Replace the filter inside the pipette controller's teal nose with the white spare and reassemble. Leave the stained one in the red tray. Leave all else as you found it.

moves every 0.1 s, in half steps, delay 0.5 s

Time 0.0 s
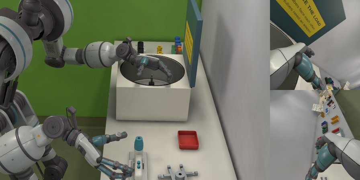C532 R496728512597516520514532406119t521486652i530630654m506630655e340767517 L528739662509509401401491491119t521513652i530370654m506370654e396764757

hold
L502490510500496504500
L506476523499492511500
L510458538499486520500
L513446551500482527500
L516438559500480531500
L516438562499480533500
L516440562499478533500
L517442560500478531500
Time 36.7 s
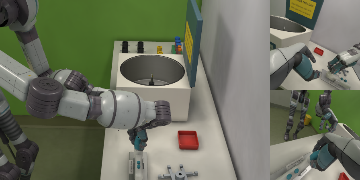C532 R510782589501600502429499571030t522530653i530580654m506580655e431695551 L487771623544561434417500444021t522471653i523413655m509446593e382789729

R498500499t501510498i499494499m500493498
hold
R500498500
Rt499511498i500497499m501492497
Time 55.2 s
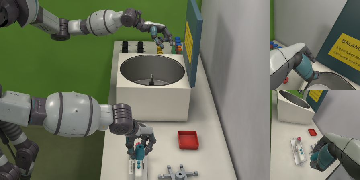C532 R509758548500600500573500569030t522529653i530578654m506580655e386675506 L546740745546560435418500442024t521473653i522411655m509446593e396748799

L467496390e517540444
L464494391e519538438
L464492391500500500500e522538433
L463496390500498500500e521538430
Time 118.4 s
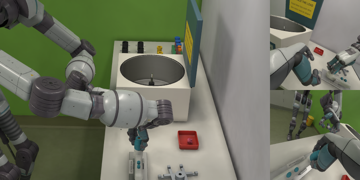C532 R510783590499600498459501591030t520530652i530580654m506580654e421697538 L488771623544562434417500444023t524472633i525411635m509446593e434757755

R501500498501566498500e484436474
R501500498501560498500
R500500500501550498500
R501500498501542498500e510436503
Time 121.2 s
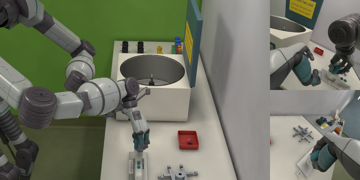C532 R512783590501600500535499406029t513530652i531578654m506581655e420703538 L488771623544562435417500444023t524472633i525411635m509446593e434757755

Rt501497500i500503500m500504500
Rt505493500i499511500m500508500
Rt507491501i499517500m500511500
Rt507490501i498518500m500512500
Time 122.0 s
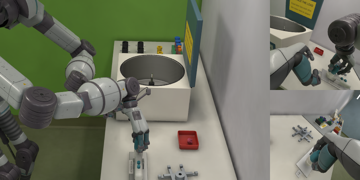C532 R511783590500600500533500406047t516522652i531589654m506590655e420703539 L488771623544562435417500444023t524472633i525411635m509446593e434757755

hold
hold
R500492500
R500472500e501482494
R501446498e501468489
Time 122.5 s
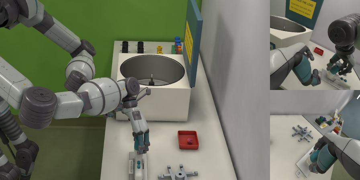C532 R511783590500600500533500406061t521517653i530598655m506599655e420703539 L488771623544562435417500444023t524472633i525411635m509446593e434757755

R500422496e500458487
R499410488e496454480
R499408470e487452471
R496418449e478456463
R497428434e469460458
R496444431e468468460
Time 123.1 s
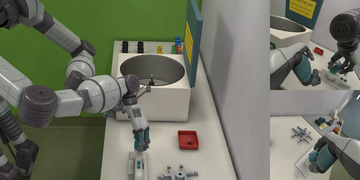C532 R511776589501600500533499406061t521517653i530598655m506599655e420698537 L488771623544561434417500444023t524472633i525411635m509446593e434757755

R496460445e473476469
R498474463e481484480
R502486483
hold
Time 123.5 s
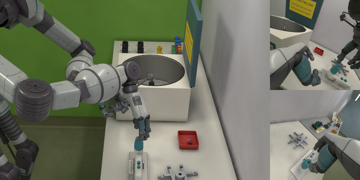C532 R511758582501600500533499406061t521517653i530598655m506599655e416689530 L488771623544561434417500444023t524472633i525411635m509446593e434757755

hold
hold
hold
hold
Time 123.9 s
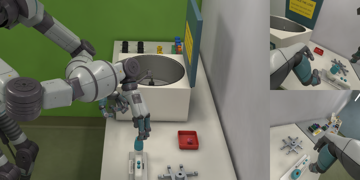C532 R510751573500600500533500406061t521517653i530598655m506599655e413686526 L488771623544562435417500444023t524472633i525411635m509446593e434757755

hold
hold
hold
hold
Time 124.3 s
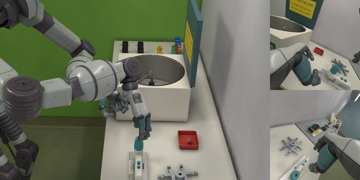C532 R511751572500600500533500406061t521517653i530598655m506599655e412685525 L488771623544562435417500444023t524472633i525411635m509446593e434757755

hold
hold
hold
hold
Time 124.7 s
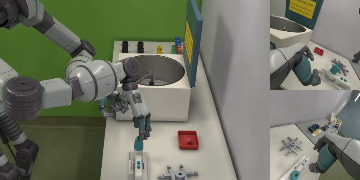C532 R511751572500600500533500406061t521517653i530598655m506599655e412685525 L488771623544562435417500444023t524472633i525411635m509446593e434757755

hold
hold
hold
hold
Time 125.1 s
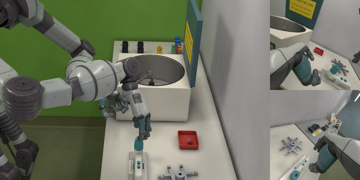C532 R511751572500600500533500406061t521517653i530598655m506599655e412685525 L488771623544562435417500444023t524472633i525411635m509446593e434757755

done
